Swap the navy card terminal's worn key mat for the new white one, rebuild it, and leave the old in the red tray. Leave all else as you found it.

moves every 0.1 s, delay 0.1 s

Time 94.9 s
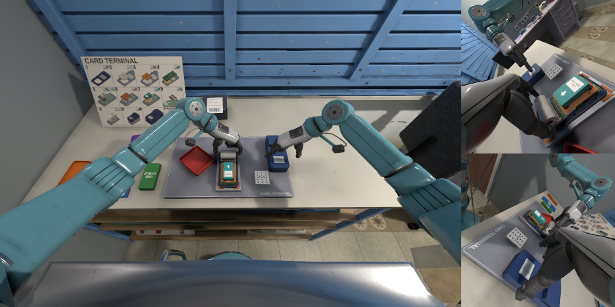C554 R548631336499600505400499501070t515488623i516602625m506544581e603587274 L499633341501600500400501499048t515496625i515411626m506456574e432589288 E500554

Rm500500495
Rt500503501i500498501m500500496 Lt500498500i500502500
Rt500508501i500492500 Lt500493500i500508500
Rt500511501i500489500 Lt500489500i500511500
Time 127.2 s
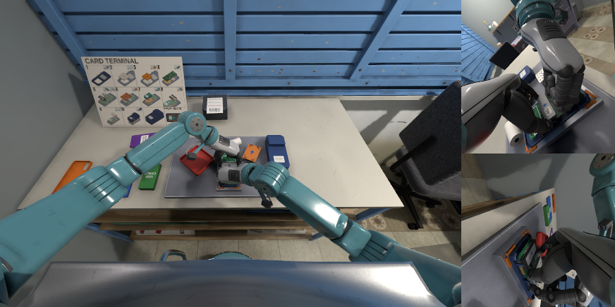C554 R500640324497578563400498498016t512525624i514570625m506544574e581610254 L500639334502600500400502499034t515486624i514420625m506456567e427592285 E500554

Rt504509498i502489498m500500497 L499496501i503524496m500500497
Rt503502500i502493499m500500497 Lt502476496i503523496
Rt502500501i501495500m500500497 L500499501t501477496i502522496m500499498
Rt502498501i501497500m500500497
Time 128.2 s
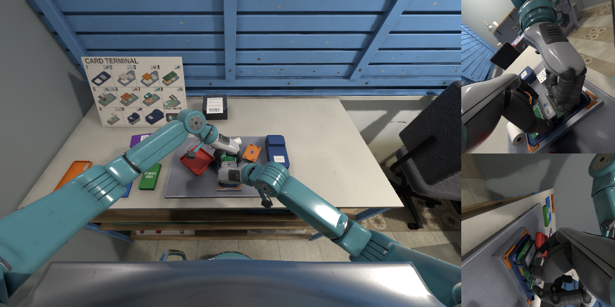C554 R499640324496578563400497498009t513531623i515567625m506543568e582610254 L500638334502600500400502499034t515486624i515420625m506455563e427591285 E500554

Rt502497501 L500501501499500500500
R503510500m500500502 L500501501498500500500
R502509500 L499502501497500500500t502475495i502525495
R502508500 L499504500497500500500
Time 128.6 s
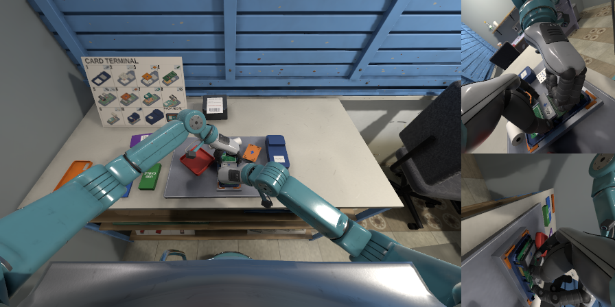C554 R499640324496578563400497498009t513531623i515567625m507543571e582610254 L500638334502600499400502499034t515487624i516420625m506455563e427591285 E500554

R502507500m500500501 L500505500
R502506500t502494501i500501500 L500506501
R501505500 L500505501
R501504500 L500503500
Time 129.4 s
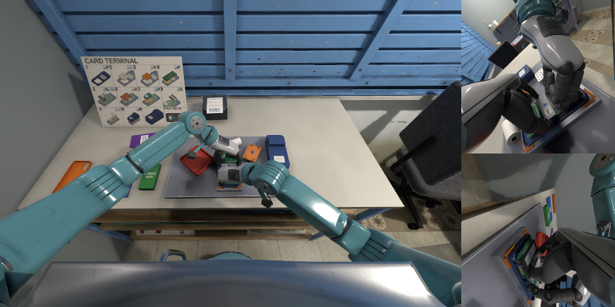C554 R500640324497578562400498498014t513527624i515568625m507543572e581610255 L499640334502600496400502499034t515486624i515420625m506455563e428592285 E500554

R500499501
hold
Rt501498500i500501500m500500502
hold
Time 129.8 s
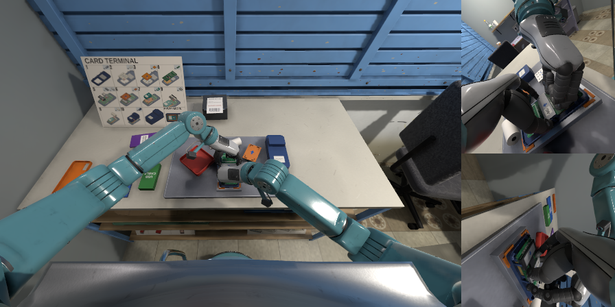C554 R500640324498579562400499498016t515525624i515568625m507543573e581610255 L499640334502600496400502499034t515486624i515420625m506455563e428592285 E500554

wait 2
Lt502477496i502522496
Lt501490499i501510499
Rt501500501 Lt500501500i500499500
hold
Lt500502500i500499500
R500501500 Lt500502500i500499500
Lt500504500i500497500
Lt500508500i500491500m500501505
Lt500506500i500493500m500501506
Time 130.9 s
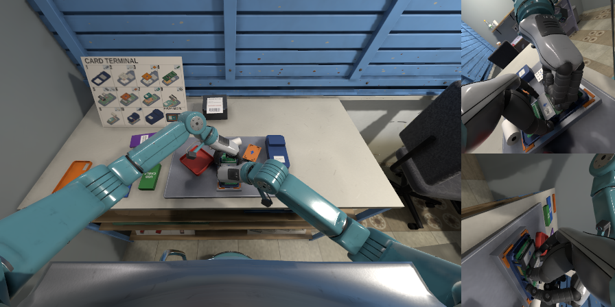C554 R499640324498579562400499498017t515524625i515569625m507543574e581610255 L499640334502600496400502499040t515490624i515416625m506455563e428592285 E500554

Li500497500m500500506
Rt502500499 Lm500500506
R500497499 L500495500m500500505
R500492498 L501487500502500500500m500501504
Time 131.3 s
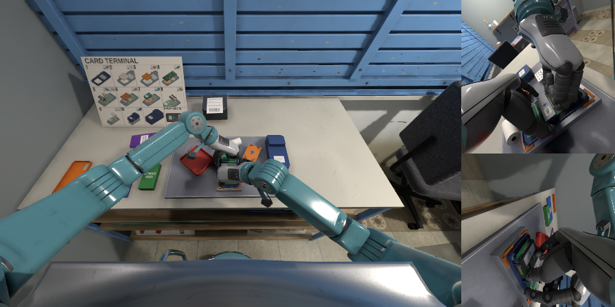C554 R499640324498579562400499498017t515524625i515569625m507543574e581610255 L499640334502600496400502499048t515496624i515410625m506456570e428592285 E500554

R501491494 L499480503503500500500
R501494489t499500500 L496478505502500500500m500500501
R501498490 L495479507
R500499495 L494482507
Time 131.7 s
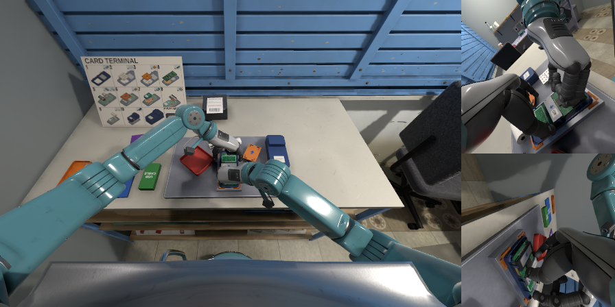C554 R500637322498579562400499498017t516524624i515569625m507543574e582610254 L499633335502600499400502499048t515496624i515410625m506457574e426590286 E500554

R500500499 L496489505
hold
L500499500
hold
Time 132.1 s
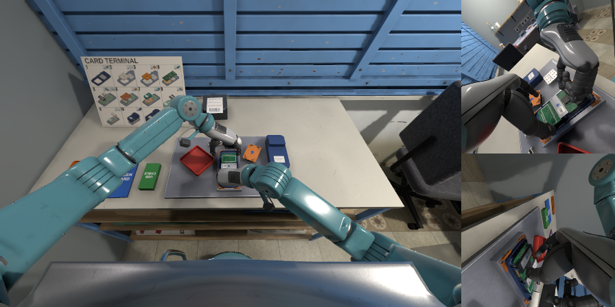C554 R500637320498579562400499498017t515524624i515569625m507543574e582610253 L497628337502600499400502499048t515496624i515410625m506456574e425588288 E500554

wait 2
Lt500502500i500497500
Lt500508500i500491500
Lt500513500i500487499
Lt500513498i500488498
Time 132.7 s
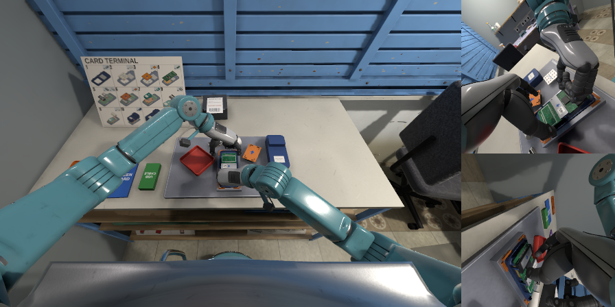C554 R500637320498579562400499498017t515524624i515569625m507543574e582610253 L497628337502600499400502499056t515501624i515404625m506456574e425588288 E500554

Lt500509499
hold
hold
hold
hold
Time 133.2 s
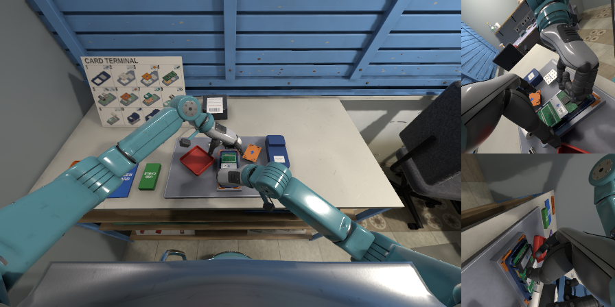C554 R500637320498579562400499498017t515524624i515569625m507543574e582610253 L497628337502600499400502499072t515512623i515395624m506456574e425588288 E500554

Rt500497500i500503500 L501503496t500494502i500506502
Rt500491500i500509500 L503506492t500488502i500513502
Rt500486500i500514500 L503507490t500485500i500517497
Rt500484500i500516500 L503507490500500501500i500512495
L503508489t500492495i500510488
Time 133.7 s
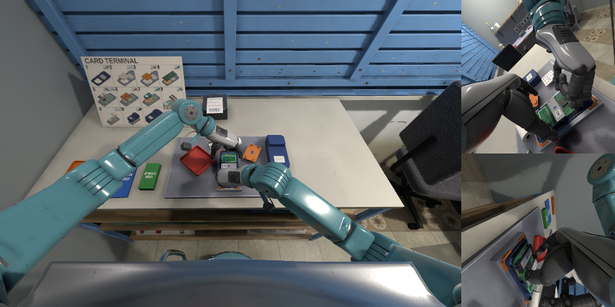C554 R500637320498579562400499498028t515517624i515577625m507543574e582610253 L498630334502600499400502499054t515501625i515408625m506456574e425589286 E500554

L503508490t500491489i501511485
L502507490t501489484i501511488
L502507490t501490486i502510494
L502507491501499500500t501489492i501508499
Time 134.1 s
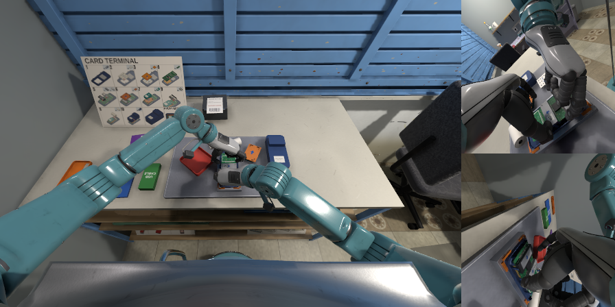C554 R500637320498579562400499498045t515506624i515588625m507543574e582610253 L499633330501600499400501499033t516488614i516424609m506456574e424591284 E500554

L502506493t501490497i501505500
L502504495500500500500t500499499i500503499
L502502497t500497499i501506498m500500498
L501501498t500500501i500501500m500500501
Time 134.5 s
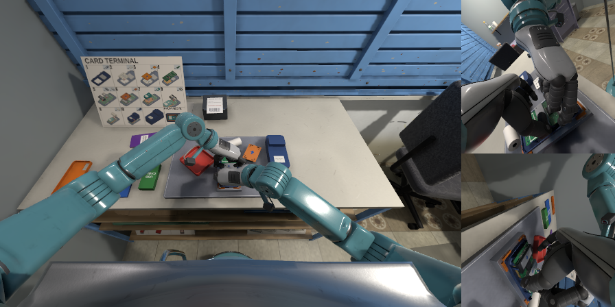C554 R500637320498579562400499498045t515506624i515588625m507543574e582610253 L500635327501600500400501499019t517477606i517431607m506456574e423593282 E500554

Lt501498500i500499501m500500501
Li500499501m500500501
Lt501498500i500499501
Lt500498500i500499500
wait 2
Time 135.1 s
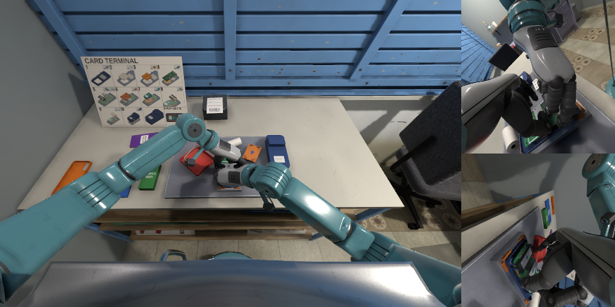C554 R500637320498579562400499498045t515506624i515588625m507543574e582610253 L500636326501600500400501499016t517475606i517432608m506456574e423593282 E500554

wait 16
R500504500 L500507500
R500509500 L500514500
R500511500 L499517499
R500510500 L499514499
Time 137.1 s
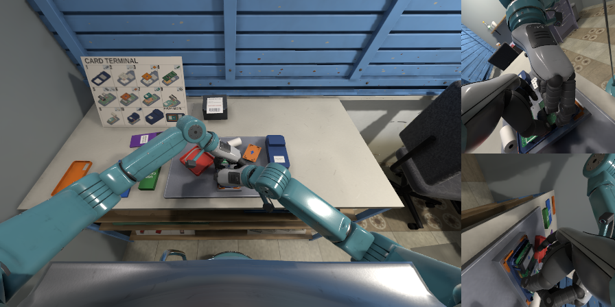C554 R500638320498579562400499498045t515506624i515588625m507543574e582610253 L500639326501600500400501499016t517475606i517431608m506456574e423594281 E500554

R500506499 L500511500
L500509500
hold
L500502500
